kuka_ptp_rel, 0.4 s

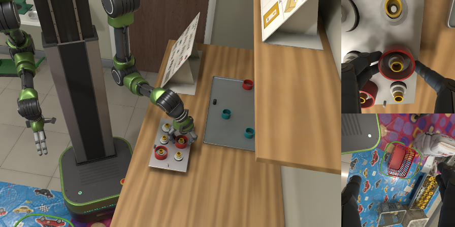R joints 0 -46 126 0 -100 0, 172 -221 783, 35 0 -94, 94 0 35, 126, tips 0 -75 146, 12 74 147, -12 74 147. L joints 20 -9 117 -23 -75 -146, 413 385 880, 1 0 -100, 58 82 1, 48, tips 0 32 143, 12 -34 145, -12 -33 146. Torso joints 659. Base. Camera 1272 18 2012, -66 23 -72, 31 95 3

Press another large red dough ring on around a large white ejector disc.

R: PTP_REL {A1 0.76, A2 -0.40, A3 0.15, A4 -0.20, A5 0.40, A6 -0.78}
L: PTP_REL {A1 0.13, A2 0.00, A3 2.44, A4 0.39, A5 -2.07, A6 -0.80}
L: GRIP(54.7)
L: SET_thumb({thumb_x 0.0, thumb_y 36.4, thumb_z 11.8})
L: SET_index({index_x 0.0, index_y -30.4, index_z 7.3})
L: SET_middle({middle_x 0.0, middle_y -31.0, middle_z 7.2})
